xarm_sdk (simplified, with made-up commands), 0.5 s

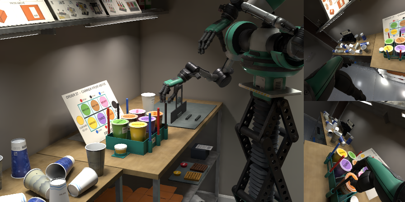R 458 -201 218, 29 0 -96, 95 8 29, 16, tips 16 38 122, 24 67 126, 6 69 126, -10 40 66, -21 39 59. L 412 179 530, 0 0 -100, -100 0 0, 96, tips 15 12 123, 21 -106 124, 4 -106 125, -13 -107 122, -28 -104 102. Base. Camera 1235 1631 754, -34 -90 -26, -94 35 -1
right.set_servo_cartesian([458.4, -200.8, 218.3, 163.1, 1.1, 94.4])
right.set_gripper_position(137)
right.move_thumb(15.7, 37.5, 121.7)
right.move_index(23.9, 67.4, 125.9)
right.move_middle(6.1, 68.8, 126.1)
right.move_ring(-9.9, 39.9, 65.9)
right.move_little(-21.1, 39.3, 59.2)
left.set_servo_cartesian([412.2, 178.6, 530.0, -180.0, 0.0, -90.0])
left.set_gripper_position(850)
left.move_thumb(15.1, 12.0, 123.1)
left.move_index(21.1, -105.7, 124.2)
left.move_middle(4.0, -106.2, 125.3)
left.move_ring(-12.5, -106.9, 121.5)
left.move_little(-28.1, -104.4, 102.2)
base.move(0.0, 0.0, 0.0)

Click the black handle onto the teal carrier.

right.set_servo_cartesian([458.1, -291.9, 277.5, 170.2, 0.9, 80.1])
right.set_gripper_position(288)
right.move_thumb(14.8, 23.8, 124.3)
right.move_index(23.9, 71.3, 124.9)
right.move_middle(6.1, 70.5, 125.5)
right.move_ring(-10.0, 40.1, 65.6)
right.move_little(-21.1, 39.4, 58.6)
left.set_servo_cartesian([412.4, 178.5, 530.0, -180.0, 0.0, -90.0])
base.move(0.0, -0.2, 0.0)
